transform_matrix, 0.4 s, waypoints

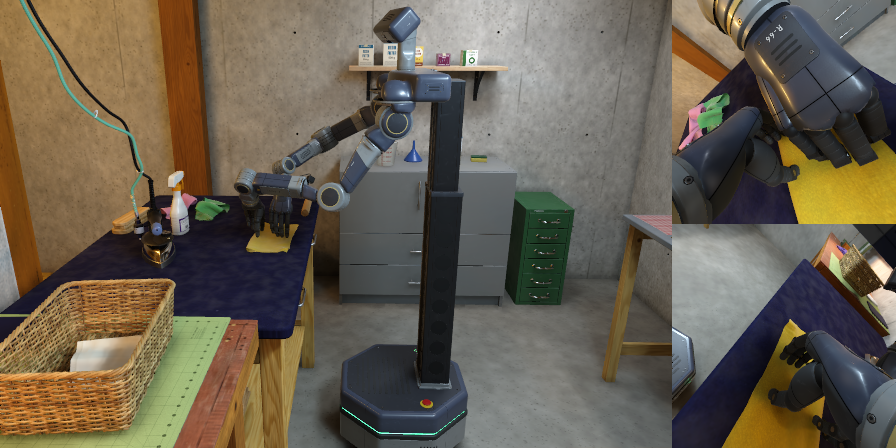R 446 59 887, 0 -1 -100, -2 100 -1, 50, tips 15 14 124, 21 79 125, 4 79 125, -13 80 122, -27 82 109. L 545 58 887, 0 2 -100, -2 100 2, 50, tips 15 -14 125, 21 -79 126, 4 -79 125, -13 -80 122, -28 -82 109. Base. Camera 202 1839 1511, 3 -95 -32, -100 -4 0
right matrix: -1.000 -0.018 -0.005 0.446 -0.018 1.000 -0.008 0.059 0.005 -0.008 -1.000 0.887; gripper: 0.050; thumb: 0.015 0.014 0.124; index: 0.021 0.079 0.125; middle: 0.004 0.079 0.125; ring: -0.013 0.080 0.122; little: -0.027 0.082 0.109
left matrix: -1.000 -0.021 -0.005 0.545 -0.021 1.000 0.015 0.058 0.004 0.015 -1.000 0.887; gripper: 0.050; thumb: 0.015 -0.014 0.125; index: 0.021 -0.079 0.126; middle: 0.004 -0.079 0.125; ring: -0.013 -0.080 0.122; little: -0.028 -0.082 0.109
base: 0.000 0.000 0.000

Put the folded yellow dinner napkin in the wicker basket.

right matrix: -1.000 -0.018 -0.003 0.446 -0.018 1.000 -0.008 0.059 0.004 -0.008 -1.000 0.875; little: -0.027 0.081 0.109
left matrix: -1.000 -0.021 -0.003 0.544 -0.021 1.000 0.016 0.058 0.003 0.016 -1.000 0.876; thumb: 0.015 -0.015 0.125
